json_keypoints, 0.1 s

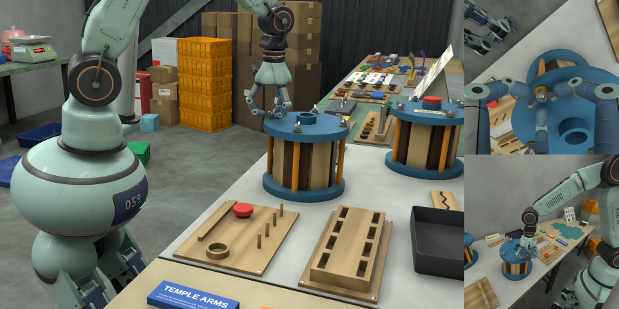R 325 280 186, -1 -1 -100, 91 41 -1, 36, tips 0 -26 132, 22 13 133, -22 13 133. Base. Camera 698 -905 516, -36 87 -33, 92 38 0
{"arm": {"points": [325.6, 280.6, 306.0, 299.6, 268.4, 186.3, 350.3, 291.1, 185.8], "thumb": [0.0, -25.7, 132.3], "index": [22.3, 13.3, 132.8], "middle": [-22.2, 12.8, 132.6]}, "base": [0.0, 0.0, 0.000]}

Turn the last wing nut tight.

{"arm": {"points": [325.7, 280.0, 305.8, 308.2, 257.6, 186.0, 341.6, 301.9, 185.6], "thumb": [0.0, -25.6, 132.3], "index": [22.7, 12.8, 133.2], "middle": [-22.6, 12.8, 132.7]}, "base": [0.1, 0.0, 0.000]}
